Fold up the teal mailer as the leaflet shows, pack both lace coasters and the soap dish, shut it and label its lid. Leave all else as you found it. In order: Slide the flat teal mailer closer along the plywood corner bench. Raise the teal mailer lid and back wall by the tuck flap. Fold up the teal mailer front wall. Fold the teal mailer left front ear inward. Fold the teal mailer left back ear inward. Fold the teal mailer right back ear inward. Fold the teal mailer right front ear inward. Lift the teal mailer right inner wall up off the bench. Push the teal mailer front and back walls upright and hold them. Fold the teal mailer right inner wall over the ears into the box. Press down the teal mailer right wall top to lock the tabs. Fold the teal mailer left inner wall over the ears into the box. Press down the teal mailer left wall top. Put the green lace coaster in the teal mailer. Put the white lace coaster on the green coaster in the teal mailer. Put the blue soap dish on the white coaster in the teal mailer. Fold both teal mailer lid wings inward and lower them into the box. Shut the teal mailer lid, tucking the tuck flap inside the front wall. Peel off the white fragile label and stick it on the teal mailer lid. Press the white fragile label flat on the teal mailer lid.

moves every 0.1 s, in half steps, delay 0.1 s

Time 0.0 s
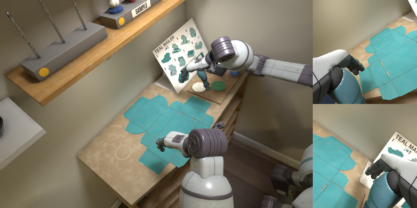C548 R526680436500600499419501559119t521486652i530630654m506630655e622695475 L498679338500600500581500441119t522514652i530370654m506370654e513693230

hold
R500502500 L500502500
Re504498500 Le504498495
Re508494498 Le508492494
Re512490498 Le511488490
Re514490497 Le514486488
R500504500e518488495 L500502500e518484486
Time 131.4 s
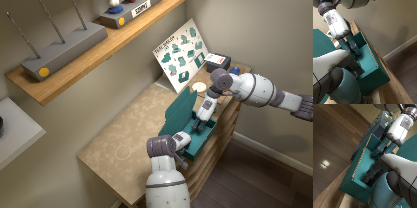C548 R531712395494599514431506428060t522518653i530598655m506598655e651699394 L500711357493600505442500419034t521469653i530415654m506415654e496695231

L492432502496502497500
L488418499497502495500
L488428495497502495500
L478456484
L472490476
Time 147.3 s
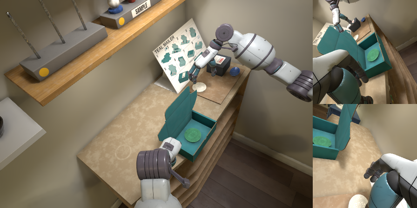C548 R538687460500600499404500471096t522500653i530616655m506617655e644673410 L487683333481598508460500409035t521469653i530414655m506414655e489682209

hold
R499498498
hold
R496518497
R491550496
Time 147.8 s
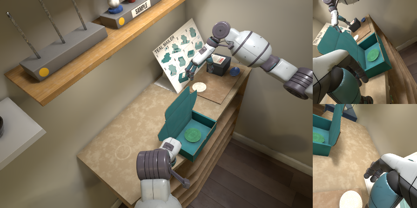C548 R537687462500600500404500472096t522500653i530616655m506617655e643674410 L487683333481598508460500409035t521469653i530414655m506414655e489682209

R491566496
R495562496
R498552496
R499550498
R500548500
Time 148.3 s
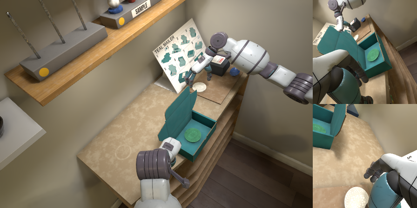C548 R536703461500600500404500472096t522500653i530616655m506617655e644680406 L487683333481598508460500409035t521469653i530414655m506414655e489682209

R500546500
R500538500
hold
R500502500
hold
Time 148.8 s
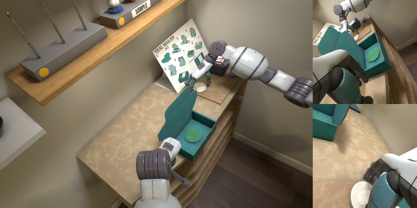C548 R536711461499600500404499472096t522500653i530616655m506616655e645683405 L487683333481598508460500409035t521469653i530414655m506414655e489682209

hold
Rt499504500i500497500m500497500
Rt499508500i500493500m500493500
Rt500511500i500490500m500490500
Rt500512500i500489500m500488500
Rt500499500i500489500m500488500
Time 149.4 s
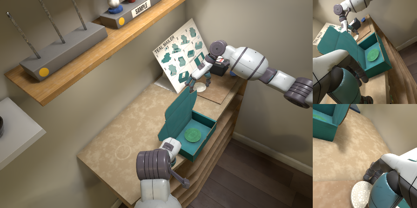C548 R536712461499600500404499472078t522509653i530606655m506608654e645683405 L487683333481598508460500409035t521469653i530414655m506414655e489682209

Ri500489500m500493500
Rt500504500i499500500m500501500
Rt501514500i499500500m500502500
Rt501521500i499498500m500501500
Rt501517499i500494499m500496499
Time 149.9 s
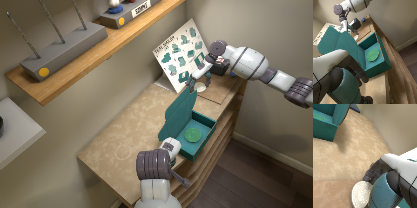C548 R536711461499600500404499472074t522511653i530604655m506606655e645683405 L487683333481598508460500409035t521469653i530414655m506414655e489682209

R498492501i500491499m500493499
R498476501
R500448500
R500424500t500514499
R499430498
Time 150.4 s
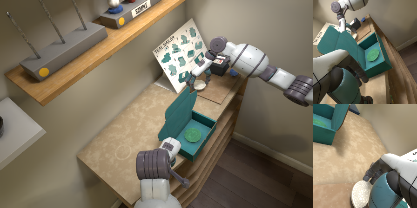C548 R536701461500600500404500472073t522511653i530603654m505606654e644680407 L487683334481598508460500409035t521469653i530414655m506414655e489682209

R499466498
hold
hold
hold
hold
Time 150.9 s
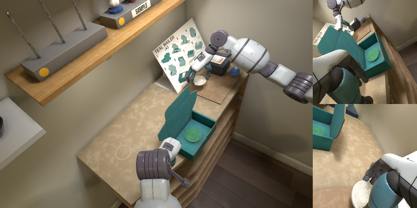C548 R536697461500600500404500472073t522511653i530603654m505606654e644678408 L487683334481598508460500409035t521469653i530414655m506414655e489682209

R503456489
R509420475
R521432446500498500500
R532472418499494498500
R538494404499492498500
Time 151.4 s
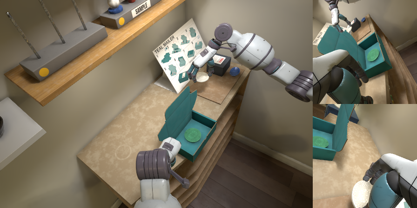C548 R540685450500600500405500470073t522511653i530603654m505606654e649679408 L487683333481598508460500409035t521469653i530414655m506414655e489682208

R537500402500492500500
R538504401498494501500
R536502400497494499500
R530502398497492499500
R520502399497492499500
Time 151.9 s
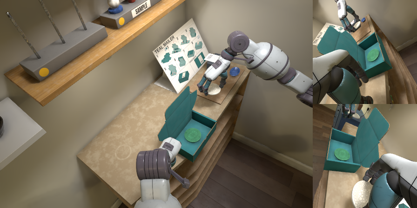C548 R550685423499600501407500464073t522511653i530603654m505606654e662689403 L487683333481598508460500409035t521469653i530414655m506414655e489682208

R495504401497494499500
R468502404497494499500
R443502412497494499500
R430502422t499514499
R427502425500496500500
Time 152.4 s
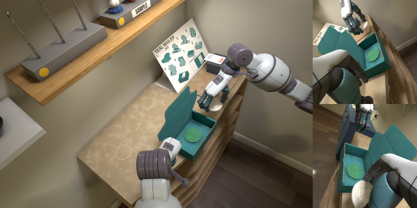C548 R540685398500600500409500459073t522511653i530603654m505606654e654694399 L487683333481598508460500409035t521469653i530414655m506414655e489682209

R428500427500496500500
R428500427498496501500
R428508432
R439532448
R455554470501498502500
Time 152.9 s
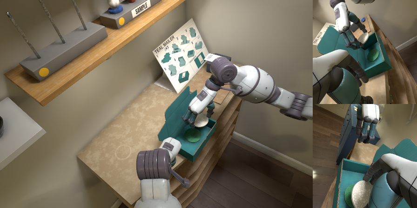C548 R521689380501600500410501457073t521511653i530603654m505606654e637696394 L487683333481598508460500409035t521469653i530414655m506414655e489682209

R472568490e497532472
R483572502
R491562505
R495548503
R496538502
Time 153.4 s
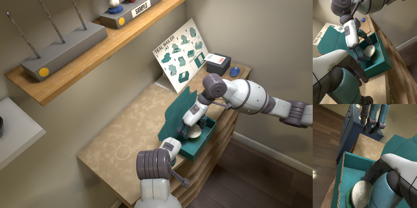C548 R516706379500600500410500456073t521511653i530603654m505606654e638702388 L487683333481598508460500409035t521469653i530414655m506414655e489682209

R498530501
R500516500
hold
hold
hold
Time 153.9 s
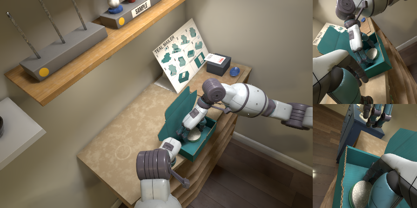C548 R516710379500600501410500456073t521511653i530603654m505606654e639704387 L487683333481598508460500409035t521469653i530414655m506414655e489682209

R500500500t500507500i500496500m500497500
Rt500501500i500500501m500499500
Rt500499500i500501500m500501500
hold
Rt500499500i500501499m500501500
Rt500499500i500501500m500502500
Rt500495500i500505500m500505500
Rt500492500i500509500m500508500
Rt500490500i500511500m500510500
Rt501490500i500511500m501511500
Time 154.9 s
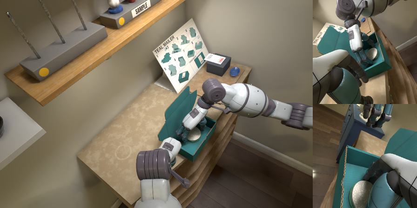C548 R516710379500600501410500456092t521502653i530613654m505615655e639704387 L487683333481598508460500409035t521469653i530414655m506414655e489682209

Rt501493500i500508500
Rm501503500
hold
Rm500499500
R504480500
R510446497
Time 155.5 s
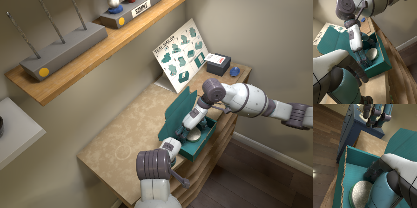C548 R516709379500600500410500456106t522495653i530621654m506622655e639704388 L487683333481598508460500409035t521469653i530414655m506414655e489682209

R515420499
R521414501499504498500
R530426514499514498500
R544454533500526500500
R553476549498534501500
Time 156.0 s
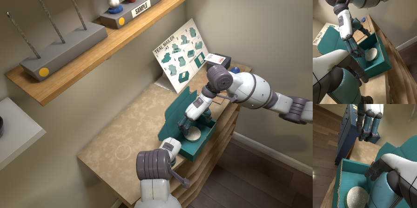C548 R522690381500600501407500463106t522495653i530621654m506621655e640698393 L487683333481598508460500409035t521469653i530414655m506414655e489682209

R555488553498536501500
R554494551500536500500
R551496550502536499500
R552496552502538499500
R552496552500536500500e546506498
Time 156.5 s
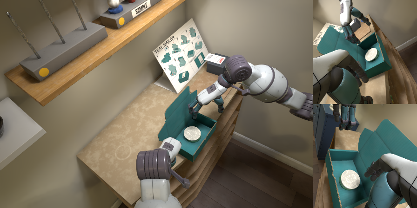C548 R537687395500600500400500497106t522495653i530621654m506621655e656698396 L487683333481598508460500409035t521469653i530414655m506414655e489682208

R552496552500536500500
R550496553500536500500
R547496552502536499500
R546496553502536499500
R543498552500538500500
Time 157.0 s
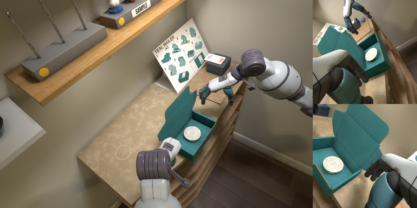C548 R550686410499600500405499531106t522495653i530621654m506621655e668699395 L487683333481598508460500409035t521469653i530414655m506414655e489682208

R539500554501536502500
R536502556501536502500
R533502555501536502500
R533502555501536502500
R531504556499536503500
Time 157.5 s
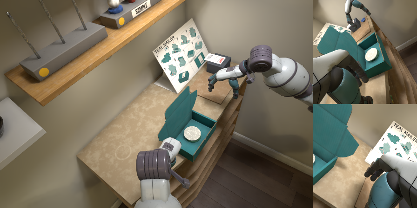C548 R561686425497600500422498562106t522495653i530621654m506621655e675699395 L487683333481598508460500409035t521469653i530414655m506414655e489682208

R531504556499538503500
R531502554501538502500
R531502554501536502500
R531504556501536502500
R530504557501536502500
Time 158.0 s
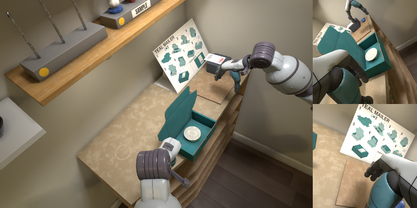C548 R569687441495600499448498586106t522495653i530621654m506621655e677700394 L487683333481598508460500409035t521469653i530414655m506414655e489682208

R530502557501536502500
R531502554501536502500
R531502554501536502500
R531504554501536502500
R530502557499536503500
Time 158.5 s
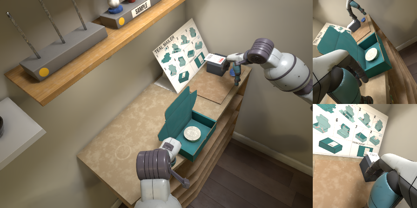C548 R578688456492600501480498598106t522495653i530621654m506621655e676700394 L487683333481598508460500409035t521469653i530414655m506414655e489682209

R530502557499538503500
R530504557501538502500
R531504554501536502500
R531502554501536502500e489488508
R531502554501536502500e486486512
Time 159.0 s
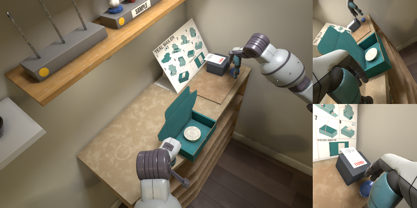C548 R586689471490599503516499599106t522495653i530621654m506621655e672698396 L487683333481598508460500409035t521469653i530414655m506414655e489682208

R531504556501536502500
R529506555501536502500
R529502555501536502500
R522502543501528502500
R511500521501514502500
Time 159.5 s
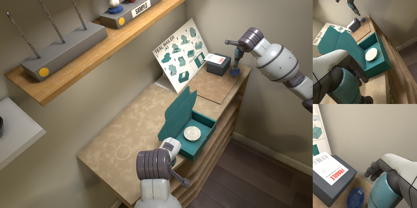C548 R595690487489599505548500588106t522495653i530621654m506621655e666695399 L487683333481598508460500409035t521469653i530414655m506414655e489682209

hold
hold
hold
R497528499499502494500
R496556500499504489500
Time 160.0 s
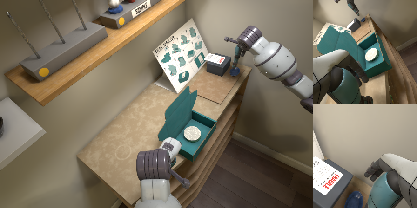C548 R595690488489599506551500586106t522495653i530621654m506621655e665695399 L487683333481598508460500409035t521469653i530414655m506414655e489682209

R494564501499504489500
R496554502499502494500e504510491
R500546500
R503542501499500498500
R500542500
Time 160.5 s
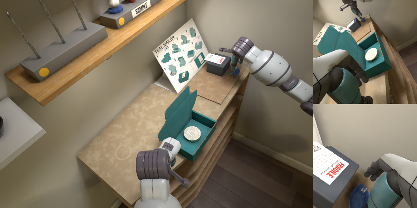C548 R595706488496600505553498585106t522495653i530621654m506621655e666699396 L487683333481598508460500409035t521469653i530414655m506414655e489682208

R498538501
R500524500
hold
hold
R500504500
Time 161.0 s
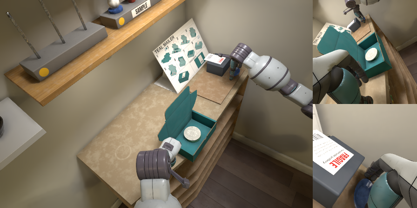C548 R595712488497600505553498585106t522495653i530621654m506621655e666701394 L487683333481598508460500409035t521469653i530414655m506414655e489682208

R500508500
hold
hold
R500502500
R500498500
Rt499500500
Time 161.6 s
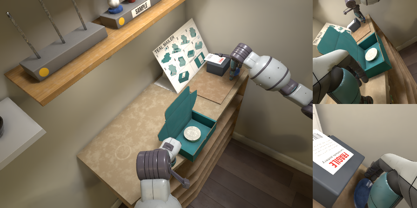C548 R595712488496600504553498585106t522495653i530621654m506621655e666701394 L487683333481598508460500409035t521469653i530414655m506414655e489682208

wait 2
Rt500504500i500496500m500497500
Rt500508500i500492500m500493500
Rt500510500i500489500m500490500
Rt500511500i500489500m500489500
Rt500512500i500489500m500489500
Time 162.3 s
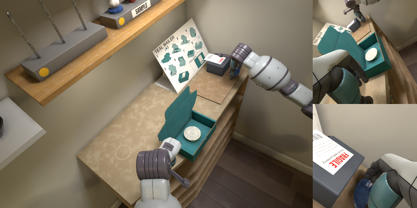C548 R595712488497600505553498585087t521504653i530611654m506612655e666701394 L487683333481598508460500409035t521469653i530414655m506414655e489682208

Rt500499500i500499500m500489500
Rt500503501i500497501m500501500
Rt501509501i499494501m500502500
Rt501517500i499491500m500501499
Rt501517500i499490500m500497500
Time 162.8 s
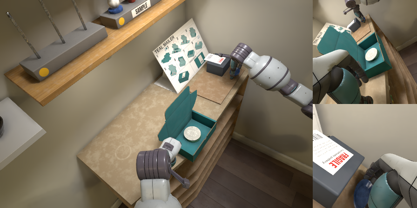C548 R595712488497600505553498585083t521505654i530609655m506608655e666701394 L487683333481598508460500409035t521469653i530414655m506414655e489682208

R500486500
R500462500i500488500m500496500
R500432500505500504500e500480518
R501406497507500510500e504476521
R504418498505500509500
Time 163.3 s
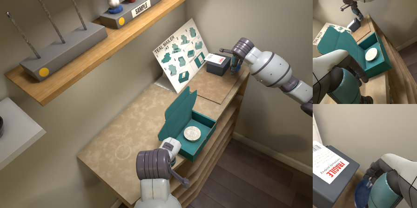C548 R595699488493599508553497585082t521506653i530609655m506608655e666697397 L487683334481598508460500409035t521469653i530414655m506414655e489682209

R502460499
hold
R498502501500500500500
hold
R492490484500492500500
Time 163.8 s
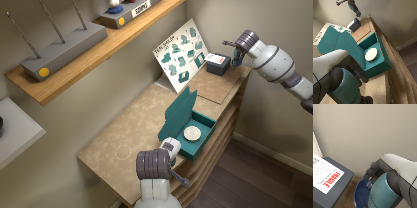C548 R595694488491599508553498585082t521506653i530609655m506608655e666696398 L487683334481598508460500409035t521469653i530414655m506414655e489682209

R475474457500476500500
R466466439500464500500
R465470437499462498500
R467480441499462498500
R468490442499462498500e522504495
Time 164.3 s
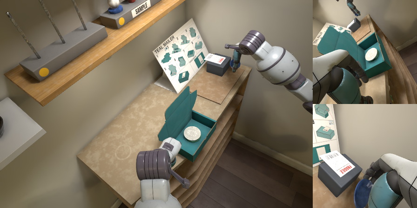C548 R587687474490599506526497597082t521506653i530609655m506608655e669698397 L487683333481598508460500409035t521469653i530414655m506414655e489682208

R469498444498462496500
R469498446498462496500
R469500444499462498500
R469500444501462497500
R469500446500462496500
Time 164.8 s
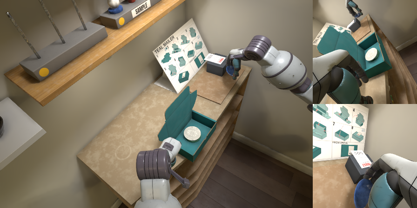C548 R578686458492600504490495599082t521506653i530609655m506608655e674699395 L487683333481598508460500409035t521469653i530414655m506414655e489682208

R469500446498462496500
R469500446498462496500
R469500446499462498500
R469500446499462498500
R469500446498462496500
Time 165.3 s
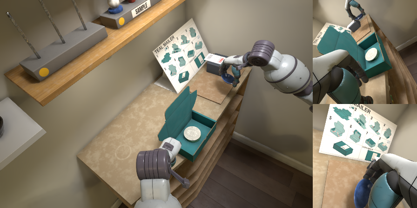C548 R570686443494600502455496589082t521506653i530609655m506608655e675700394 L487683333481598508460500409035t521469653i530414655m506414655e489682208

R469500446498462496500
R467500445499462498500
R468500447499462498500
R469500446498464496500
R469500446500464496500
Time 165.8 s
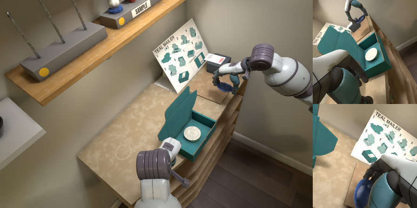C548 R562686428497600500427498568082t521506653i530609655m506608655e674700394 L487683333481598508460500409035t521469653i530414655m506414655e489682208

R467500445501462497500
R465500446499462498500
R463500447497462499500
R461500446499462498500
R458500445499462498500
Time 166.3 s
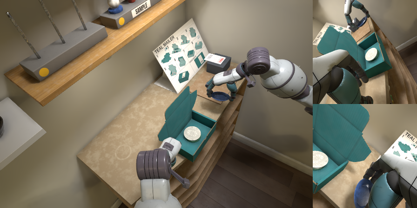C548 R552686413500600501408499538082t521506653i530609655m506608655e668699395 L487683333481598508460500409035t521469653i530414655m506414655e489682209

R454500447497462499500
R450500447498462501500
R450500447498464501500
R450500447498464501500
R448500448498462501500
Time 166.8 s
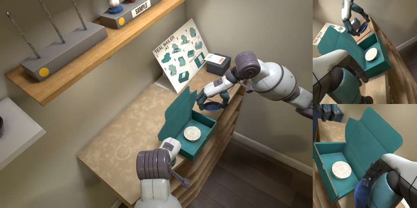C548 R539686398500600500400500503082t521506653i530609655m506608655e656699395 L487683333481598508460500409035t521469653i530414655m506414655e489682209

R448500448498462501500
R447500446498462501500
R448500448499462503500
R449508450498464501500
R447522451498466501500
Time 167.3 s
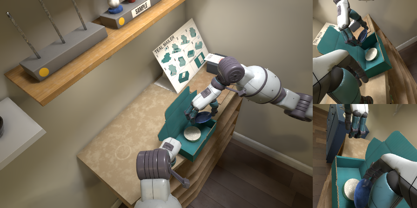C548 R525687383499600500405499467082t521506653i530609655m506608655e641697394 L487683333481598508460500409035t521469653i530414655m506414655e489682209

R453542466498474501500
R467564488497486499500
R479570499
R489558506498500501500
R496544505
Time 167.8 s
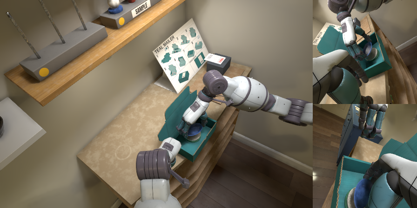C548 R516702379500600498410499456082t521506653i530609655m506608655e637701390 L487683333481598508460500409035t521469653i530414655m506414655e489682209

R498538501
R498526501
hold
hold
hold
R500506500
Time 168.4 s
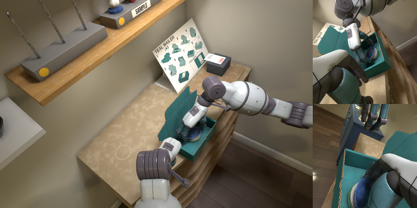C548 R516707379499600498410498456081t521507653i531608655m506607655e639703388 L487683333481598508460500409035t521469653i530414655m506414655e489682208

R500508500
R500508500t500515500i499488500m501496500
Rt499513499i499489499m501495499
hold
hold
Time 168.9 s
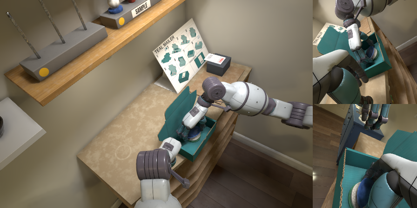C548 R516708379499600498410498456074t520510653i530605654m506605654e639703388 L487683333481598508460500409035t521469653i530414655m506414655e489682208

Rt501514500m500496500
Rt502513500i499492500m500497500 Lt500502501i500499500m500499500
Rt501506500i500496500m500499500 Lt500505501i500495500m500495500
Rt500499500i500500501m500500499 Lt500509500i500492500m500492500
Ri500501500m500501500 Lt500511500i500489500m500490500
Rt500499500m500501500 Lt500512500i500489500m500489500
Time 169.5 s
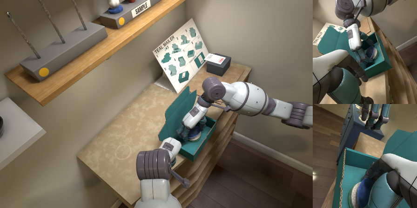C548 R516708379499600498410498456077t520509653i531606655m506605654e639703388 L487683333481598508460500409047t521476653i530408655m506408655e489682208

Ri500501499m500501500 Lt500512500i500489500m500489500
Rt500498500i500502500m500502500 Lt500511500i500489500m500489500
Rt500494500i500507500m500506500
Rt501491500i500510500m500509500
Rt501490500i499510500m500511500
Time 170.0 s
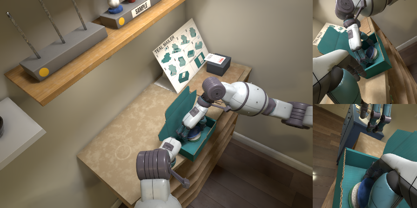C548 R516708379499600498410498456085t520505653i530611654m506609654e639703388 L487683333481598508460500409078t521491653i530393655m506393655e489682208

Rt501492500i499508500m500509500
hold
Rt500499500
hold
hold
R506474499 L497494511501510497500
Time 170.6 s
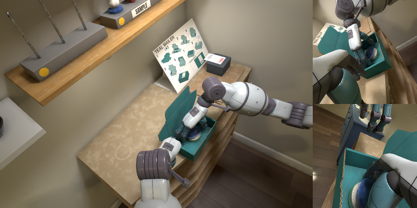C548 R516708379499600498410498456104t521496653i530621654m506620654e639703388 L487683333481598508460500409079t521492653i530392655m506392655e489682208

R512438496 L491488525504524495500
R519418501 L488484533505532493500
R526418507501500502500e495476521 L488486533503536492500
R542430528505502504500e518482522 L487482536503536494500
R558450551506504508500 L487482536503534494500
